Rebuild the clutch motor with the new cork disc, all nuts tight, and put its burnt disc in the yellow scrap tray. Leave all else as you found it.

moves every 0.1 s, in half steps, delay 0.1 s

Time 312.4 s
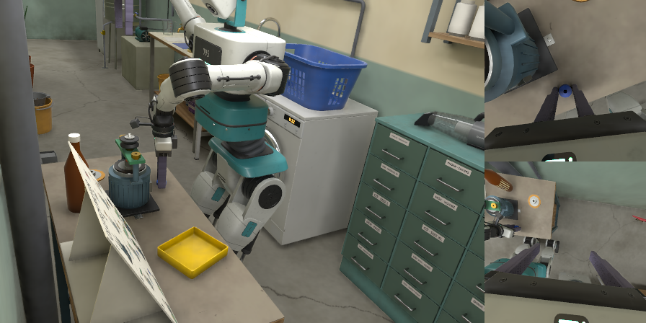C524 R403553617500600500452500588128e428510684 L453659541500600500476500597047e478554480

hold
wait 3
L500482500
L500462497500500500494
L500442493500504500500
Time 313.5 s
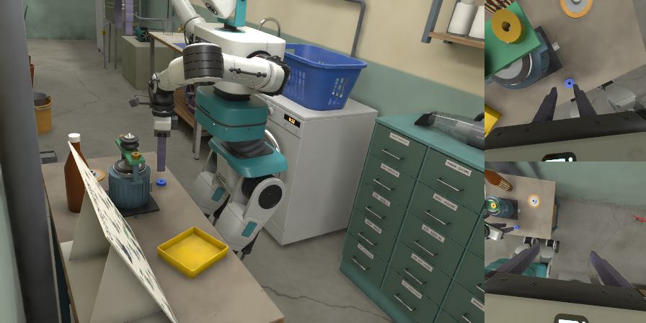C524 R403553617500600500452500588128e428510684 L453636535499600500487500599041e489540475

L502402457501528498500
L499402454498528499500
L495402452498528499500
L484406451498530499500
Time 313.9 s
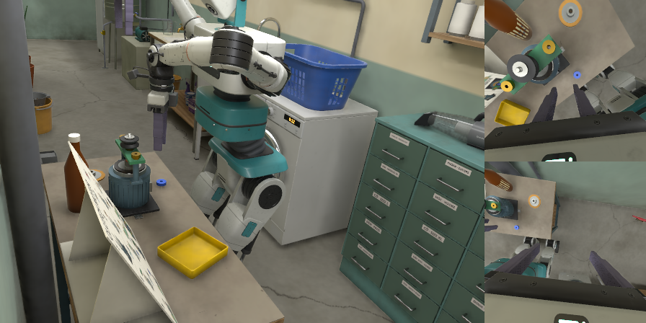C524 R403553617500600500452500588128e428510683 L453616526499600500506500600041e500534471

L469414448498532499500e523480499
L444432447498532499500e498484506
L428454450500532500500e476494512
L435496463498524499500
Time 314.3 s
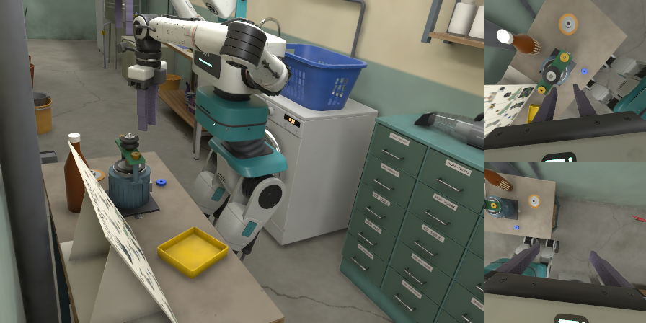C524 R404553617500600500452500588128e428510684 L444599515500600500530500595041e506530471

L452532477498516499500
L474548488
L491544496
L498526499
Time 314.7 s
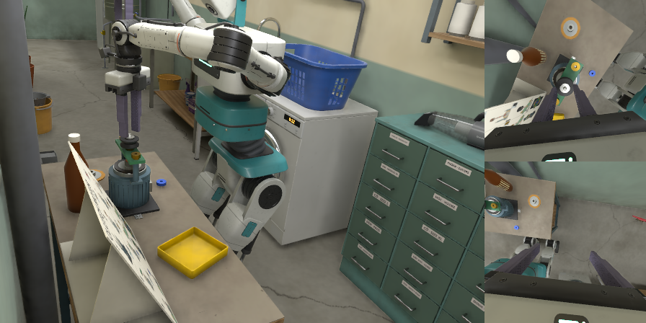C524 R403553617500600500452500588128e428510683 L435605511501600500540499592041e499533472

L502510501
hold
L500500500500500500460
L500500500500500500460
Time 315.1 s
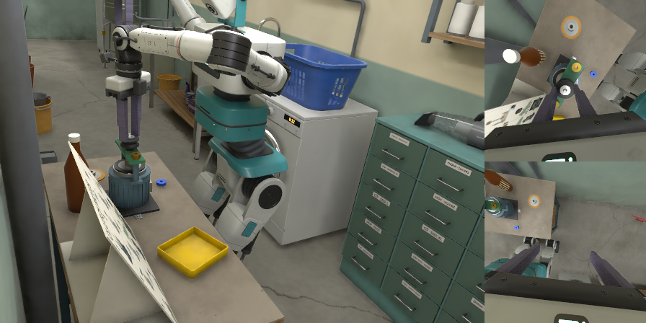C524 R403553617500600500452500588128e428510683 L435607511500600500539500592041e499535472

hold
hold
hold
hold
hold
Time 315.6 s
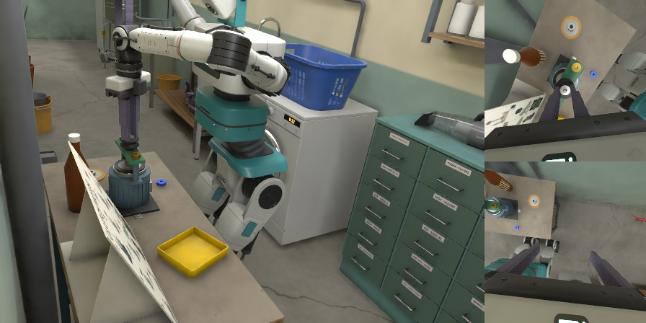C524 R403553617500600500452500588128e428510683 L435607511500600500539500592025e499535472

hold
L500478500
L502456501
L512448511500504500500e511474505
L524456525500510500500e514474505
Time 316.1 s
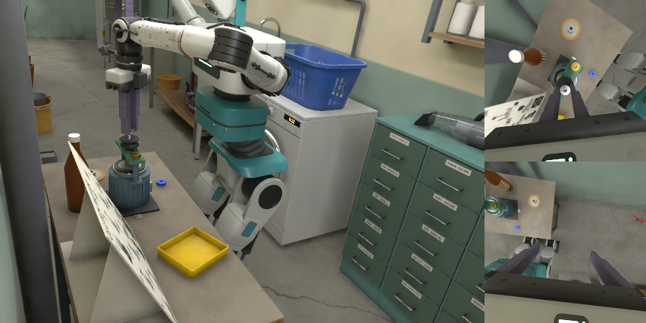C524 R403553617500600500452500588128e428510683 L436600512500600500540500591025e500531472

L539488545500518500500e509486501
L543524563500526500500e496500502
L531552570501528498500e476510505
L516566566501528498500
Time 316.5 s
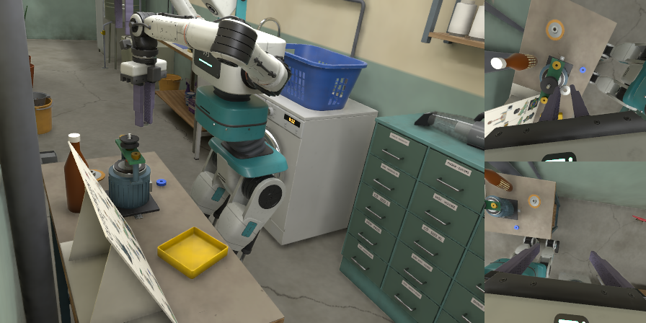C524 R404553617500600500452500588128e428510684 L444601522499600499554501584025e501530473

L502574561501528498500
L492578556502526501500
L487580552502524501500
L483582550502524501500e444530529
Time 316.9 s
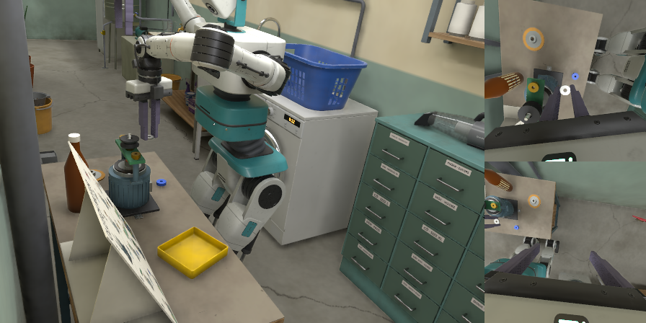C524 R403553617500600500452500588128e428510684 L444618535500600500570500572025e490535476

L482582549502524501500e444534533
L482580549502524501500
L483580547500522503500
L484578543500520503500
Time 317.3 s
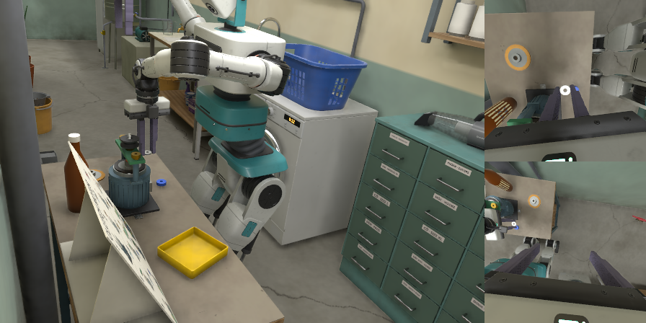C524 R403553617500600500452500588128e428510684 L439639548500600500583500556025e474546486

L488572531500514500500
L493566517500508500500
L497558508e486528512
Re500502500 L500550503
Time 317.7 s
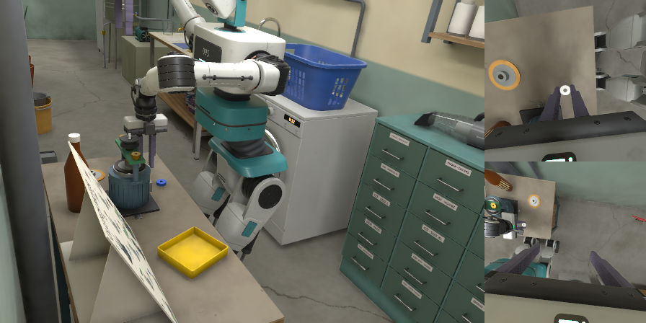C524 R403553617500600500452500588128e428510684 L438652552500600500587500550025e469554490

L500536500
L500524500
L498510499
L500504500500502500500
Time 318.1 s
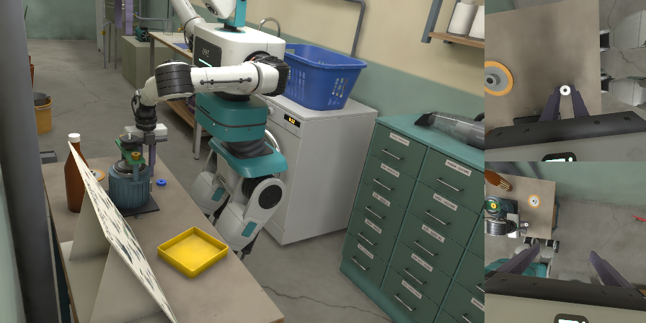C524 R403553617500600500452500588128e428510684 L438659552500600500587500550025e468559492

hold
L500500500500500500500
L500500500500500500517
hold
hold
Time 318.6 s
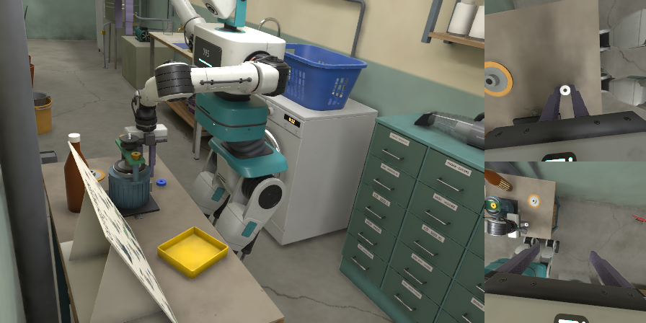C524 R403553617500600500452500588128e428510684 L438659552500600500587500549025e468559492

hold
hold
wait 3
L500490500
L500474500
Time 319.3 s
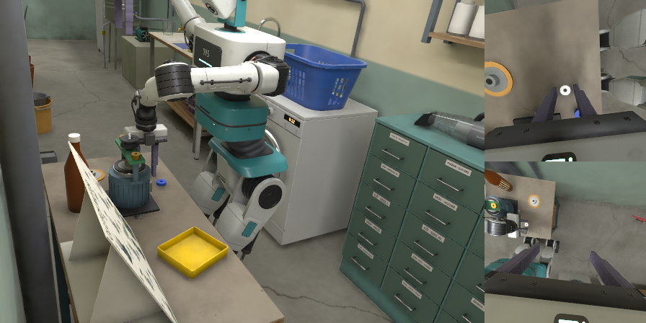C524 R403553617500600500452500588128e428510684 L438659552500600500587500549042e468559491

L502452497e508462493
L507434490500500500525
L511418481
L517408473
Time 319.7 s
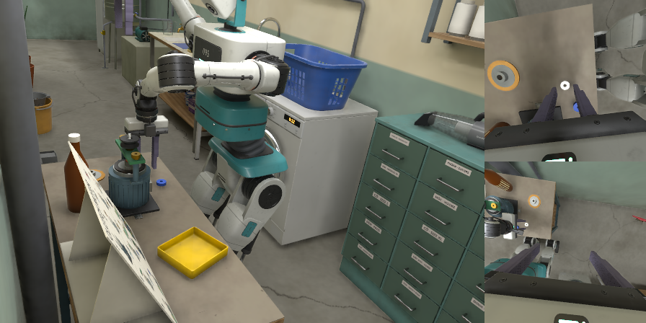C524 R403553617500600500452500588128e428510684 L438650551500600500587500549042e470552490

L521404468
L522404469
L521404468e549448474
L517406463e552450476
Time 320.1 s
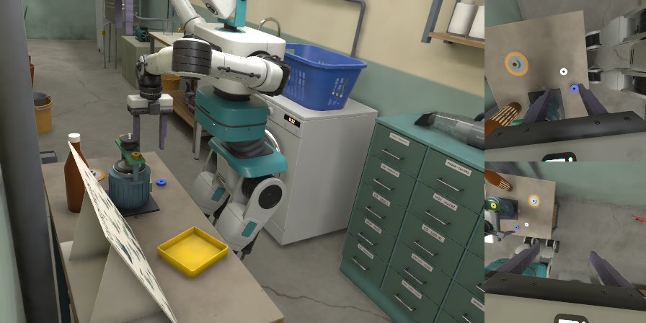C524 R403553617500600500452500588128e428510684 L443626544499600500587500549067e482538481

L510410455e555460476
L504416446e555472476
L492426433e552482476
L481440421
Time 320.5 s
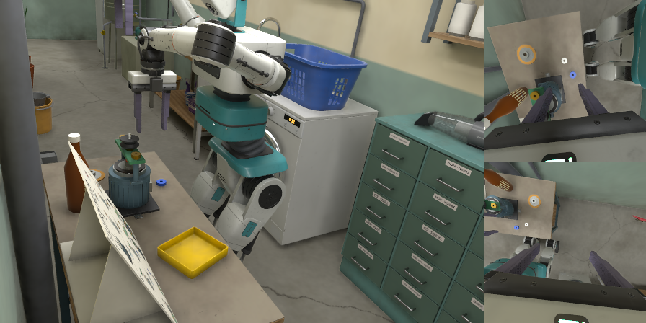C524 R403553617500600500452500588128e428510684 L445606533499600500587500549067e495531475

L468460415
L460480416
L463512431
L475540452
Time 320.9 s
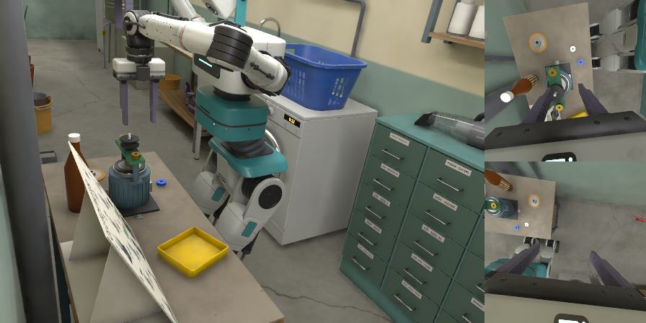C524 R403553617500600500452500588128e428510684 L439599517500600501587500549067e499533472

L486548478e495516496
L495546494
L499538502
L502534501
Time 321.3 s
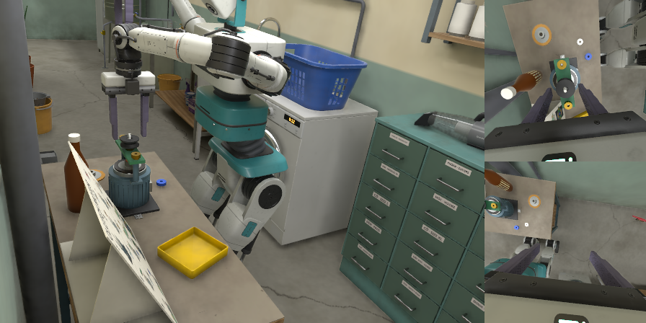C524 R403553617500600500452500588128e428510684 L435608511500600500587500549067e499537471

L500520500
hold
hold
L500500500500500500460
L500500500500500500460
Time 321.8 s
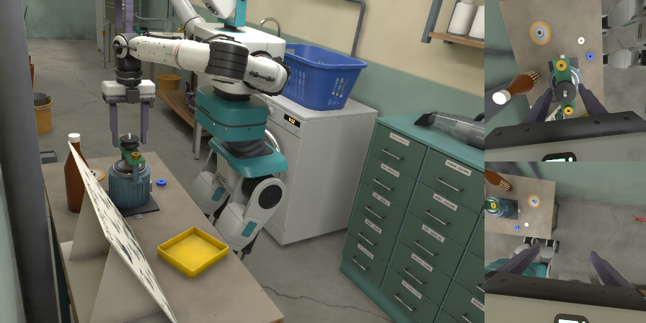C524 R403553617500600500452500588128e428510684 L435612511500600500587500549067e498539470

L500500500500500500460
hold
hold
L500500500500500500460
L500500500500500500490
L500500500500500500490
L500500500500500500490
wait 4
L500482500
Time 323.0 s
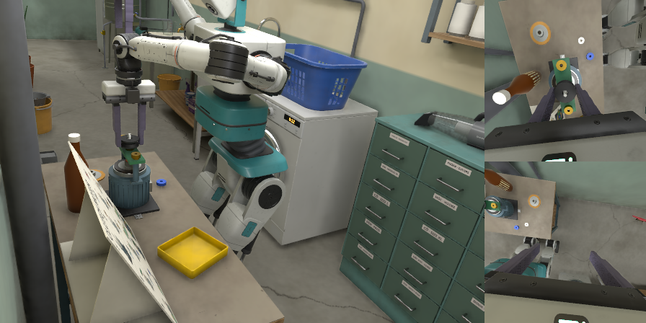C524 R403553617500600500452500588128e428510684 L435612511500600500587500549051e498539470

L500464500
L500450500
L503444500
L518444489e523474499
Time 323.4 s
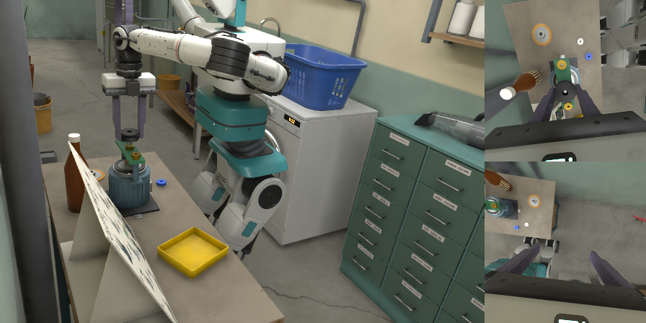C524 R403553617500600500452500588128e428510684 L435606511500600500587500549051e499537471

L538452478
L562480466
L576510457
L577534455
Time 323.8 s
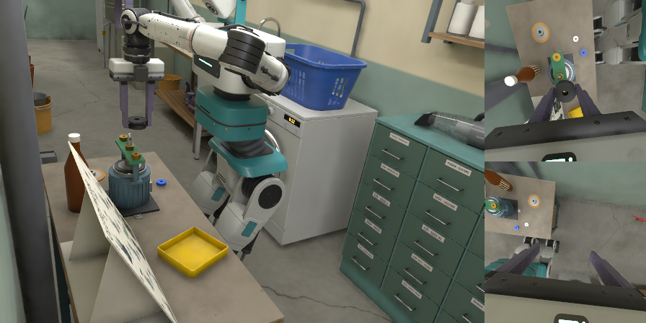C524 R403553617500600500452500588128e428510684 L443597506500600500587500549051e508534468

L572550459
L562566466e569538483
L553576472e560534489
L543582475
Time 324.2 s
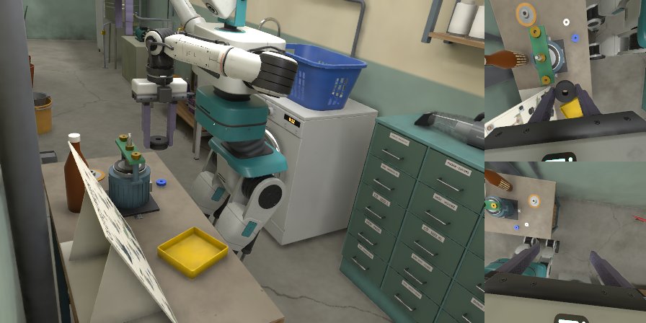C524 R403553617500600500452500588128e428510684 L460610496500600500587500549051e529544462

L537588480
L532590484
L529590484
L526590484
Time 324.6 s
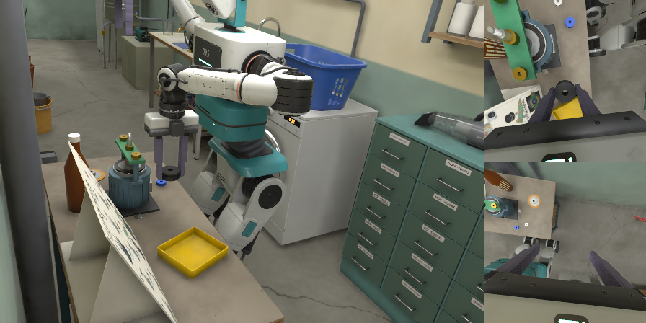C524 R403553617500600500452500588128e428510684 L468629492500600500587500549051e537553461

L525588486
L518580489e504518501
L511570495
L504558498
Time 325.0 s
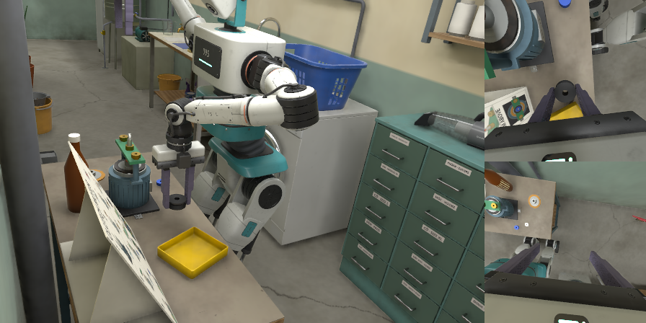C524 R403553616500600500452500588128e428510684 L473647489500600500587500549051e539557461

L501548498
L500534500
L500522500
L500512500
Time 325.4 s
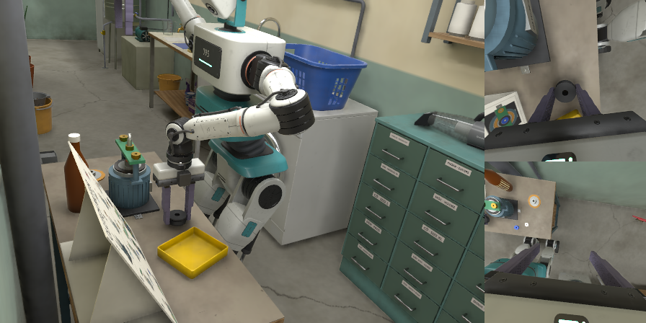C524 R403553617500600500452500588128e428510684 L473658489500600500587500549051e536561461

hold
hold
L500500500
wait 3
L500500500500500500516
hold
hold
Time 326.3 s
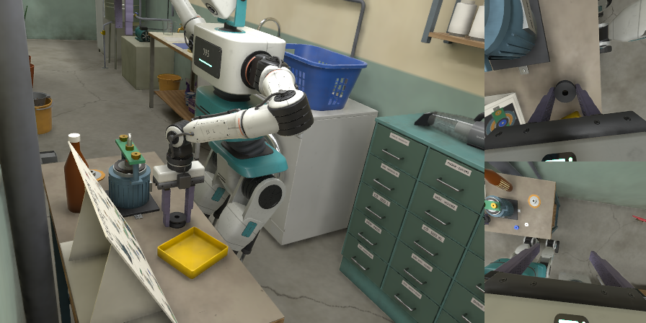C524 R403553617500600500452500588128e428510684 L473659489500600500587500549051e536561461

hold
hold
hold
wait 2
L500474500
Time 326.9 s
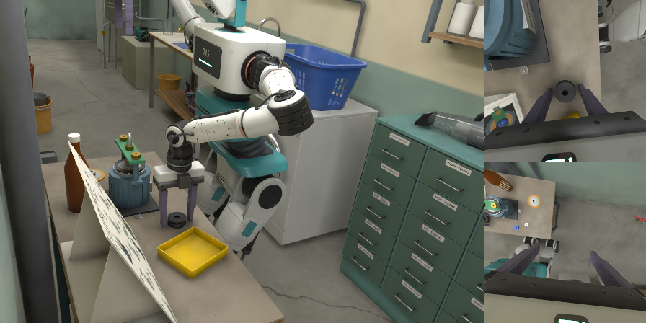C524 R403553617500600500452500588128e428510684 L473659489500600500587500549067e536561461

L497448500500500500471
L494432501
L488424499
L475416497
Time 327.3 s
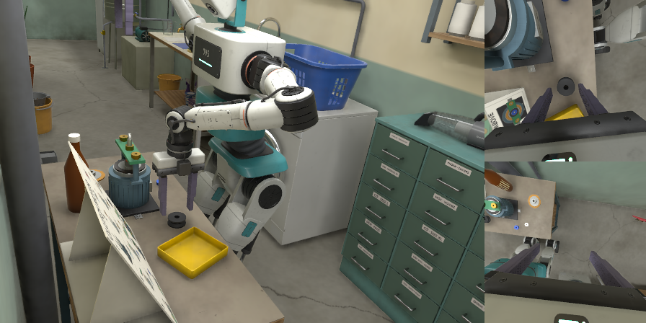C524 R403553617500600500452500588128e428510684 L472645489500600500587500549067e539558461

L464412496
L458412497e471466499
L460414498e470462500
L458414499e463464503
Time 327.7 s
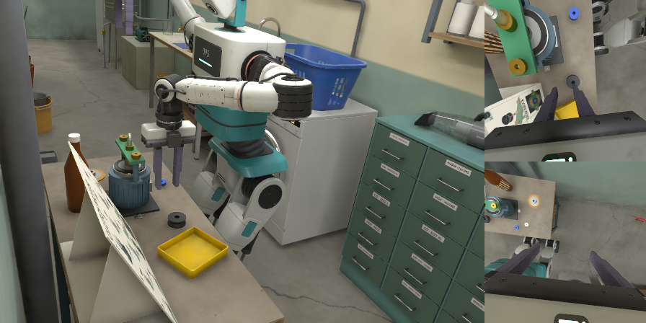C524 R403553617500600500452500588128e428510684 L465628488500600500587500549038e535553461

L455416504e456462505
L449420515
L446426527
L441440541
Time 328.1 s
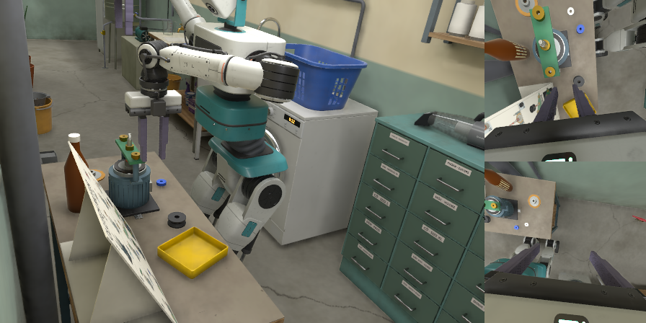C524 R403553617500600500452500588128e428510684 L453607492500600500587500549038e522542463

L438454554
L438470564e424464529
L442486569
L455512559
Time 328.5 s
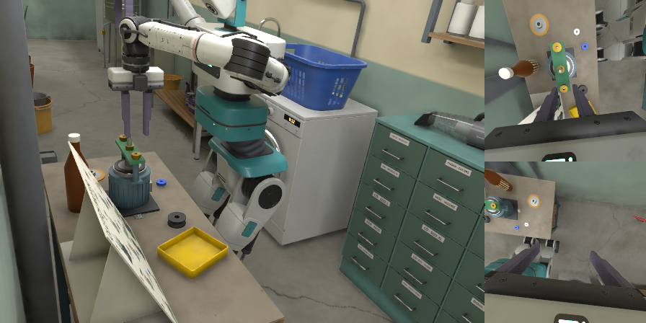C524 R403553617500600500452500588128e428510684 L441600503500600500587500549038e509536467

L471540540
L486556519
L496558505
L500548500
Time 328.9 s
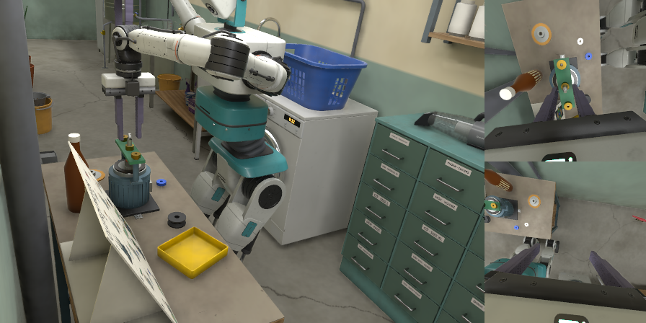C524 R403553617500600500452500588128e428510683 L435609511500600500587500549038e498537471

L500534500
L500518500
hold
hold
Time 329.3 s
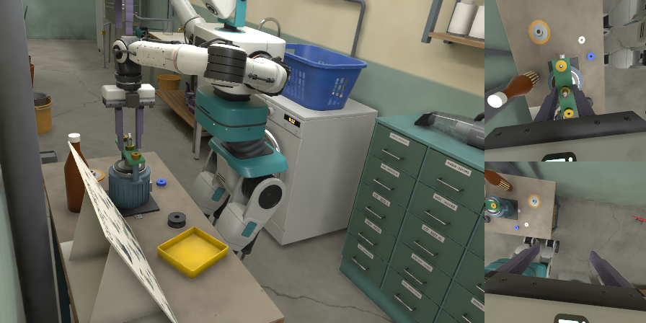C524 R403553617500600500452500588128e428510684 L435615511500600500587500549038e498541470

L500500500500500500462
hold
hold
hold
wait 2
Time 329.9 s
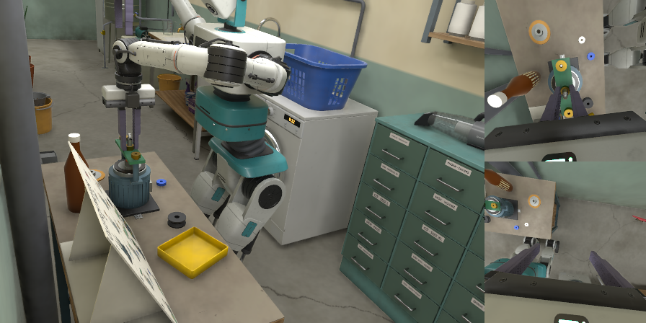C524 R403553617500600500452500588128e428510684 L435615511500600500587500549022e498541470

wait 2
L500476500e503486502
L500452500e506474505
L500438500e508470506
L503432500e507470508
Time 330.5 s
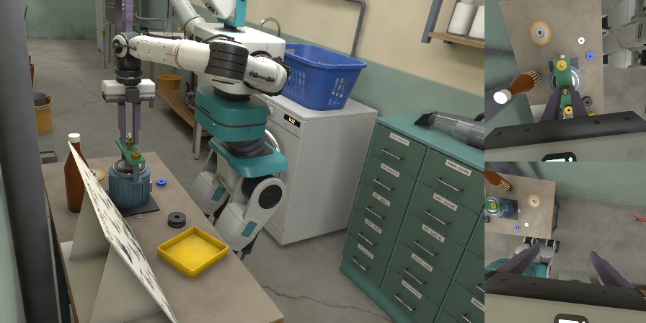C524 R403553617500600500452500588128e428510684 L435609511500600500587500549022e499537471

L513424499e516468505
L528432498
L548490495
L564554494
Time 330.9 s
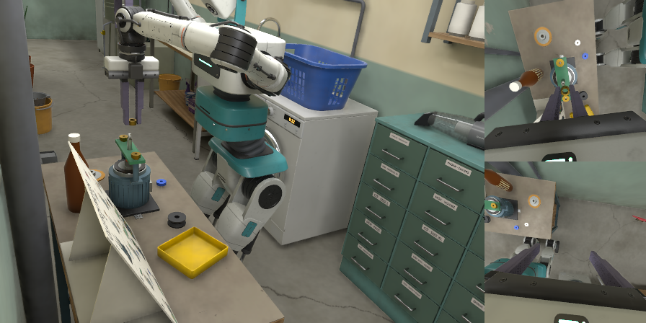C524 R403553617500600500452500588128e428510684 L440594510499600500587501549022e505533470

L569586493
L567588492
L564590494e548540478
L561592495e545538483
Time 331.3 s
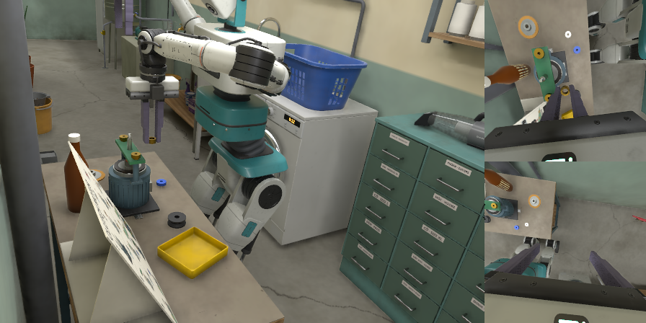C524 R403553617500600500452500588128e428510684 L454612509500600500587500549022e516542464

L558592495e543540485
L558592495e545542486
L555592496e540544489
L551592495e535544493
